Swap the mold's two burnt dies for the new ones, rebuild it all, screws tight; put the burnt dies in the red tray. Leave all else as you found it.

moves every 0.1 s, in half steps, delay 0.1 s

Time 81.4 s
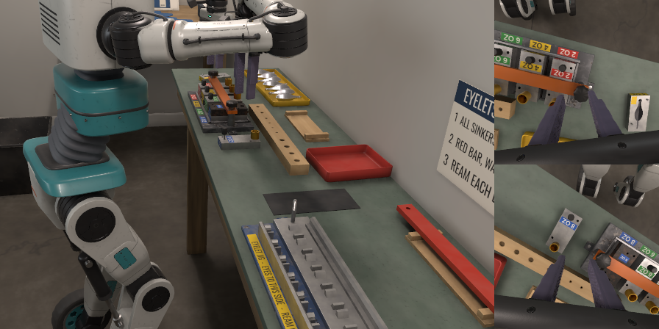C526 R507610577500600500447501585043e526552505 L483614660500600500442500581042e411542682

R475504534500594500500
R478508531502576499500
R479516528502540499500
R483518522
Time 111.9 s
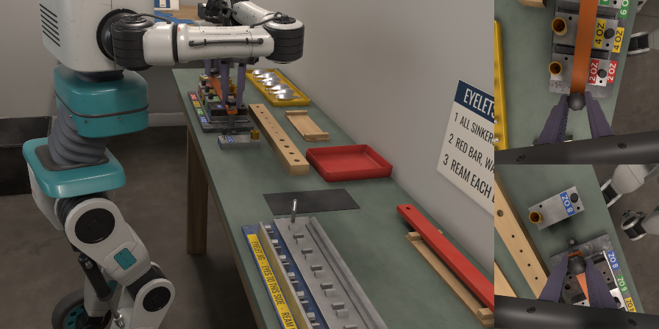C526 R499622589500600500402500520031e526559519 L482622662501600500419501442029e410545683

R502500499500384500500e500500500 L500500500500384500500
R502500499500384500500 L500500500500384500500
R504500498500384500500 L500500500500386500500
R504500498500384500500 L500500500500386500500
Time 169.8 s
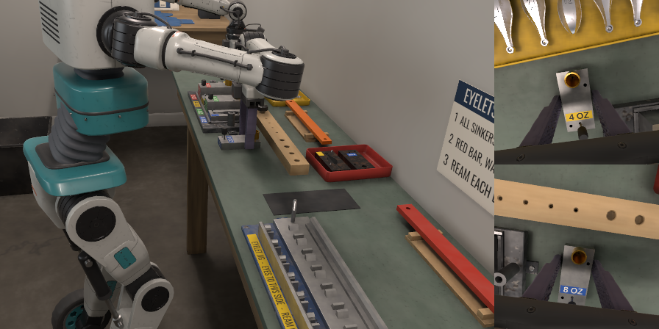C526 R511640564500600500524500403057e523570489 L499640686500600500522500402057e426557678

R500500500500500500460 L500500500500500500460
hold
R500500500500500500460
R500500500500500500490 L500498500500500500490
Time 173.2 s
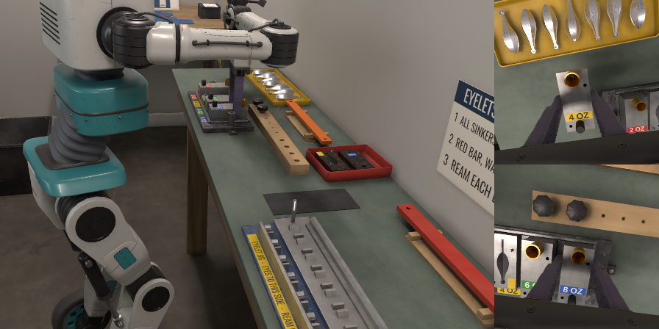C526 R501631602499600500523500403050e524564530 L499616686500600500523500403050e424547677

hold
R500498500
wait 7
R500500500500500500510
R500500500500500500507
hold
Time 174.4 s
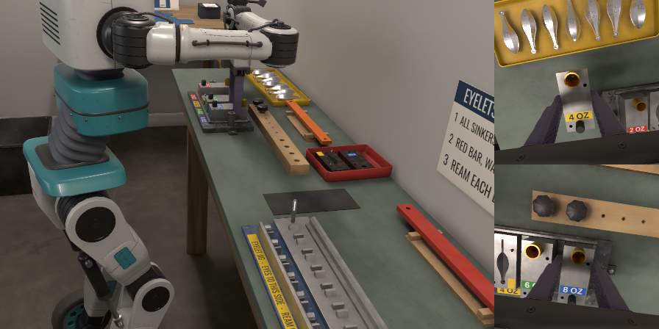C526 R501631602499600500523500403051e524564530 L499616686500600500523500403050e424547677

hold
R499494498
R499468498
R500446500
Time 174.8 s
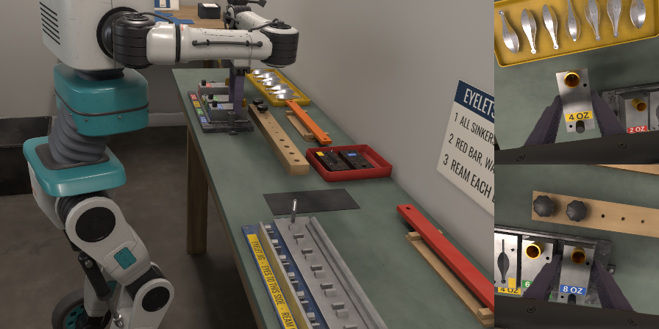C526 R501630602499600500523500403057e524564530 L499616686500600500523500403050e424547677

R503446503
R513456505498506501500 L500494496
R538470514498528501500 L495484478
R564482523500554500500 L490476450
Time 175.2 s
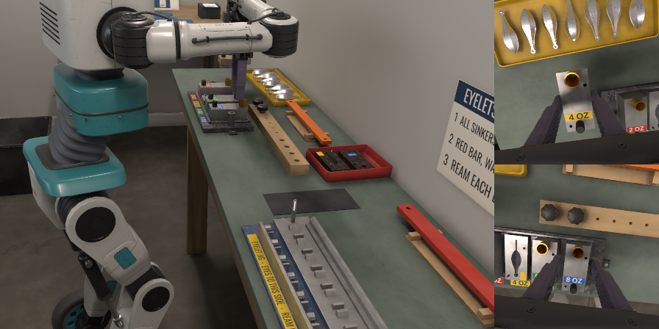C526 R504619603499600500518500402057e524559530 L499616685500600500523500403050e424547677

R584488530499580498500 L483480414
R597494535501598497500 L477488384
R603498539501602497500 L475492367
R606502540501604497500 L475496361
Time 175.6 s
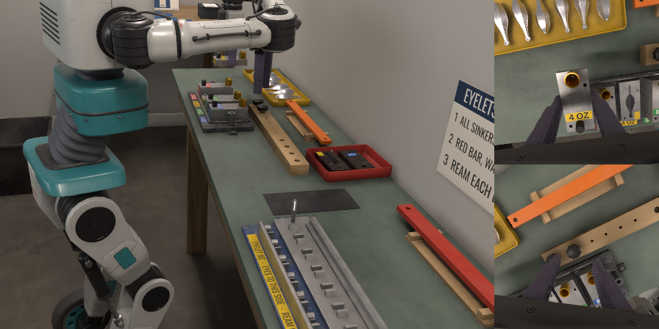C526 R523617610499600500455499411057e523557534 L494612664500600501523501403050e421543678

R593506535501604497500 L474504366
R577510529501598497500 L476510380e525488481
R567520526501570497500 L485518417e522494484
R560530525501540497500 L492530456e516504491
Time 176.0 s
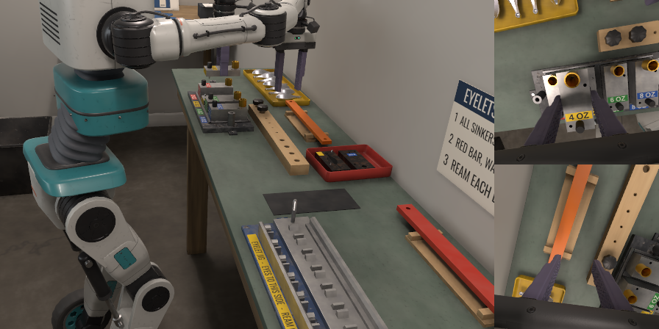C526 R542618617499600500406499465057e518557545 L489614637500600501523501403050e424539675

R544540516501518497500 L497550482
R525540509 L500556496
R512524504 L500534500
R503508503
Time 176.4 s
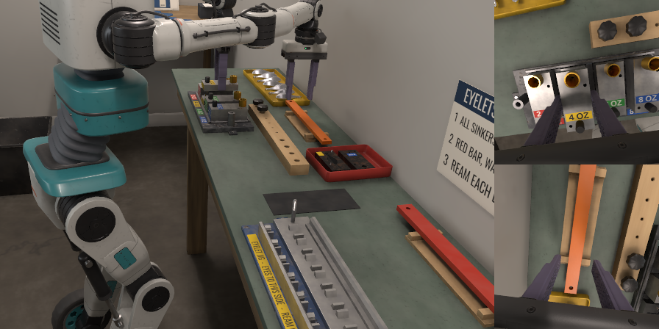C526 R550626620499600500403499477057e513560555 L489625633500600500523500403050e427543674

hold
hold
hold
R500500496 L500500500
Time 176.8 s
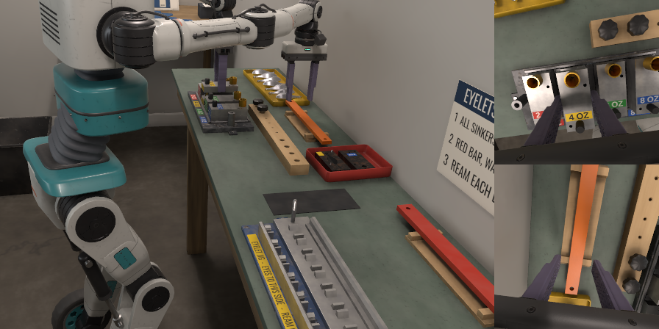C526 R551626620500600500403500476057e512561555 L488625634500600500523500403050e427543674

R506504474 L500508500
R514508446 L499518498
R519512427 L501520497
R518514423 L502518499
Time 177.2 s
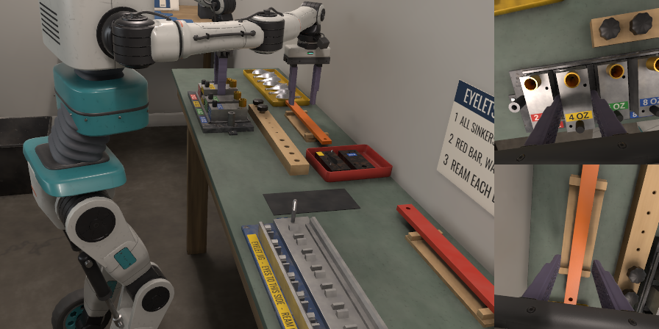C526 R553627612500600500403501476057e517561547 L488628633500600500523500403050e427545675

R511520443 L500516500
R506526467498500501500 L498516501
R503530486
R503530497 L500502500
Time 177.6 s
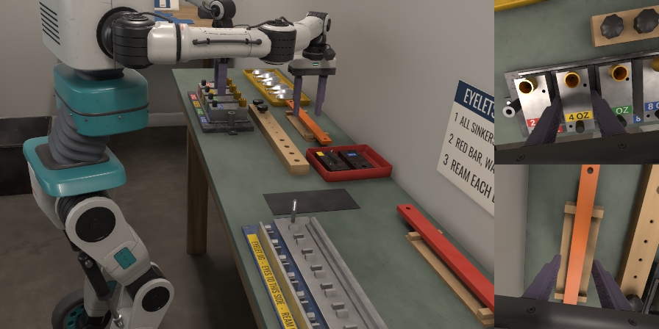C526 R555632601500600500403500476057e523564533 L489631633500600500523500403050e428547675

R500520500
hold
hold
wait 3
R503500501
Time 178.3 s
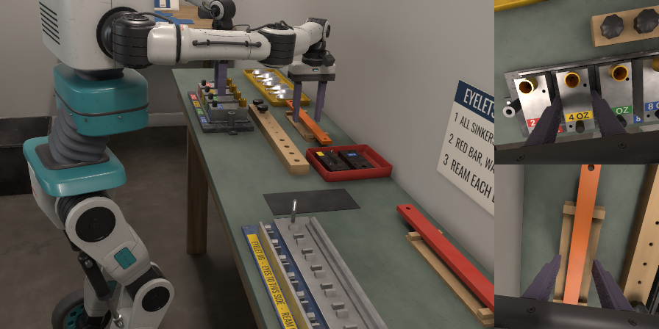C526 R555636601500600500403500476057e523566533 L489631633500600500523500403050e428547675

hold
hold
R500500500
hold
L500498500
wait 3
R500498500500500500460 L500500500500500500510
R500500500500500500460 L500500500500500500507
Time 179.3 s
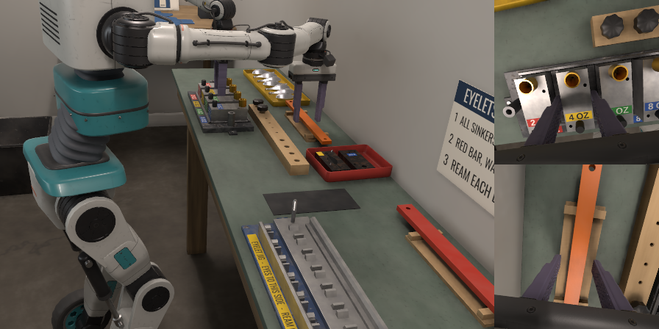C526 R555636601500600500403500477057e523566534 L489631633500600500523500403050e428547675

R500500500500500500460
hold
R500500500500500500460
R500500500500500500469
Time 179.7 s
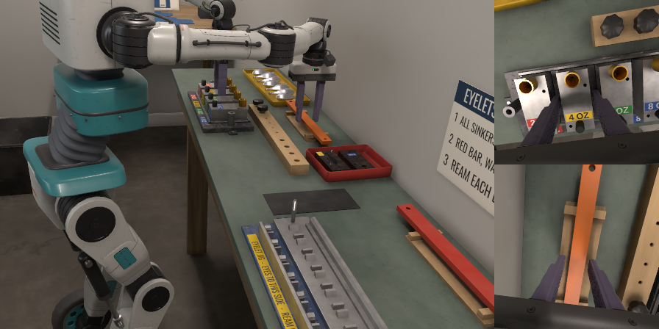C526 R555636601500600500403500477032e523565534 L489631633500600500523500403057e428547675

L500498500
R500494500 L500476500
R500486500 L500450500
R500462500 L494442502
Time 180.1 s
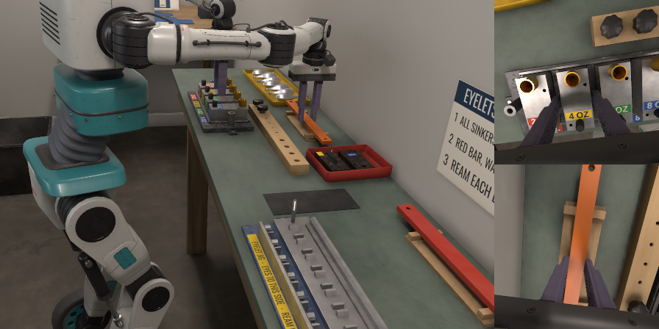C526 R555636601500600499403500476028e523565534 L489629633500600500523500403057e428546675

R498434501 L487448505500498500500
R487422505 L459462517500480500500
R472430512 L427474533498456501500
R448448520 L399484549498440501500
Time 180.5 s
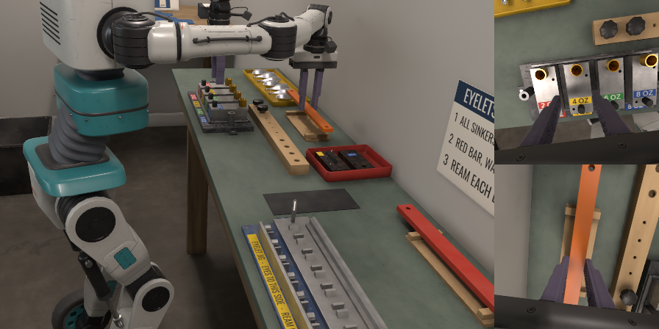C526 R555625601500600500403500477028e523560533 L485618635500600500529500404057e422540677

R427464528 L384492555500432500500e381494541
R417478530 L380498555501428502500e371502534
R415488529 L382500554501430502500e367518525
R414494532 L398502547501442502500e384522512
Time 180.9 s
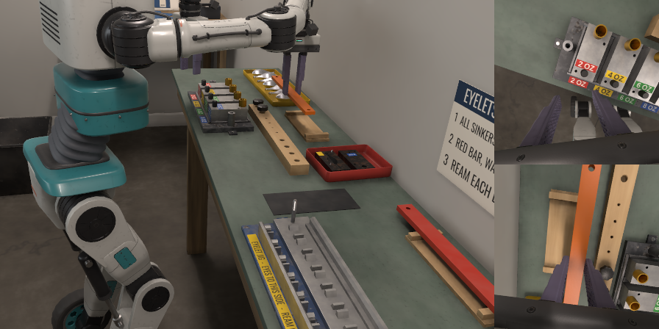C526 R540617607501600499403501477028e523556534 L461616647501600500572499430057e396540686

R414494532 L420502538499454503500
R415496531 L455502521499474503500
R417496530 L483502507502492504500
R417496530 L498500501
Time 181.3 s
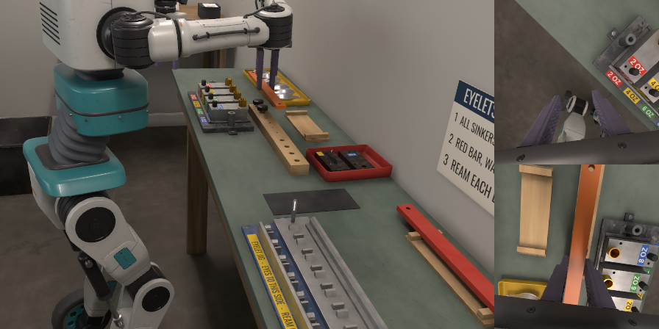C526 R521616614501600499403500477028e521556539 L443616655501600499591498459057e375545687

R417496530
R415498531 L500500500500500500500
R415502531
R430508525
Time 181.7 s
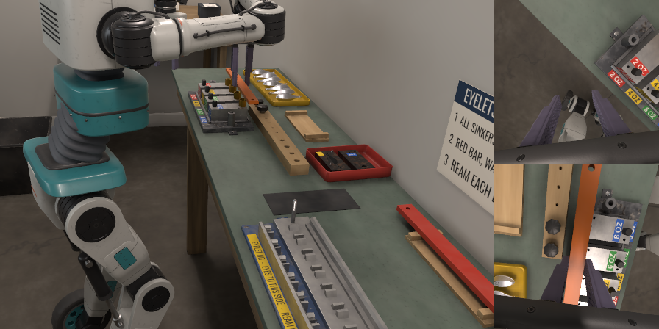C526 R502617621501600499403500477028e517556548 L443616655500600500591500459057e375545687

R451514518
R473512509
hold
hold
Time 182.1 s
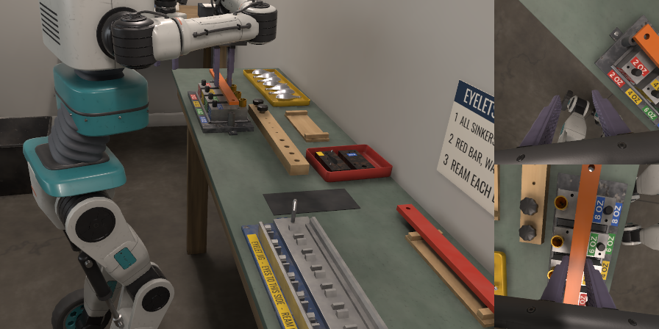C526 R491620625500600499403500477028e513557554 L443616655500600500591500459057e375545687

R500494500
hold
R498506501500502500500
R498518501
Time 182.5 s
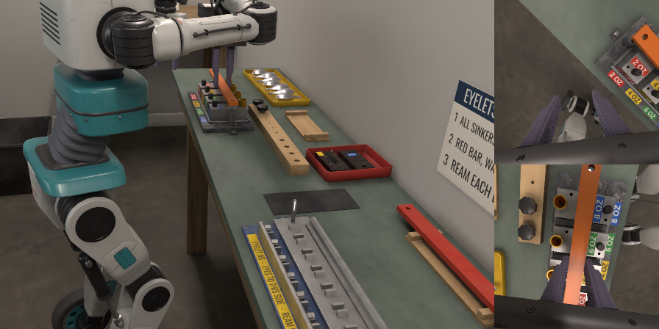C526 R491620625500600500403500477028e513558554 L443616655500600500591500459057e375545687

R500522500
R500516500
R498512501
R500510500
